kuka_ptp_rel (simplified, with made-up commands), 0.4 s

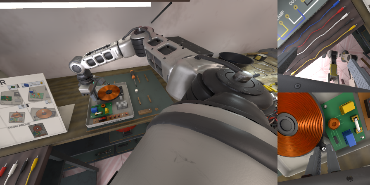R joints 94 34 -111 80 97 -72 3, 517 -194 878, -1 0 -100, -65 76 1, 13. L joints -29 129 34 107 123 -80 35, 403 295 1081, 0 0 -100, 0 -100 0, 110. Torso joints 410. Base. Head -52 45. Camera 90 -64 1285, 44 -56 -71, -79 -62 0

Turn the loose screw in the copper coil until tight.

R: PTP_REL {A1 -0.74, A2 0.07, A3 0.72, A4 -0.04, A5 -0.76, A6 -0.19, A7 -49.77}
L: PTP_REL {A1 -0.05, A2 -0.06, A3 -0.06, A4 0.07, A5 -0.08, A6 0.10, A7 0.01}
